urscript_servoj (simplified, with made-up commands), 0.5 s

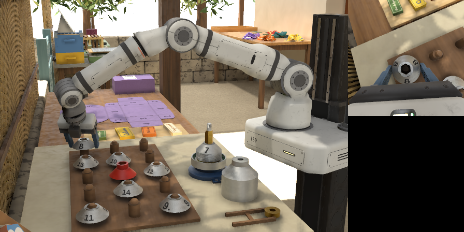R joints 20 63 58 -30 71 -58, 661 -326 42, -31 -39 -87, -78 62 0, 76. Torso joints 509. Camera 1128 961 511, -52 -81 -27, -84 54 -1
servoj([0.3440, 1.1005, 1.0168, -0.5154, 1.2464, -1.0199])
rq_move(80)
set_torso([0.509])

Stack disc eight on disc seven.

servoj([0.2676, 0.8288, 1.4295, -0.5021, 1.1746, -0.8554])
rq_move(102)
